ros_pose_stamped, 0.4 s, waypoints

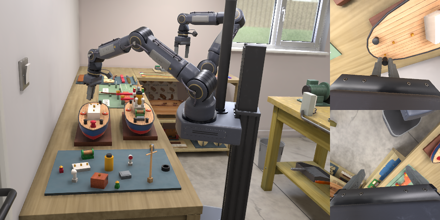R 228 -421 324, 0 1 -100, 43 90 1, 110. L 647 9 126, 17 -3 -98, 17 99 0, 15. Base. Camera 4 1571 563, 15 -95 -28, -98 -17 6
right_pose: {position: {x: 0.2276, y: -0.4213, z: 0.3244}, orientation: {x: 0.219, y: 0.976, z: 0.003, w: 0.000}}
right_gripper: {position: 0.1100}
left_pose: {position: {x: 0.6475, y: 0.0087, z: 0.1261}, orientation: {x: 0.084, y: 0.993, z: -0.006, w: 0.088}}
left_gripper: {position: 0.0153}
base: {forward: 0.0000, left: 0.0000, turn_left: 0.000}

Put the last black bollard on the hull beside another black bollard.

right_pose: {position: {x: 0.2276, y: -0.4209, z: 0.3246}, orientation: {x: 0.214, y: 0.977, z: 0.001, w: -0.003}}
left_pose: {position: {x: 0.6475, y: 0.0087, z: 0.1121}, orientation: {x: 0.084, y: 0.993, z: -0.006, w: 0.088}}
left_gripper: {position: 0.0000}
base: {forward: -0.0001, left: -0.0001, turn_left: 0.000}
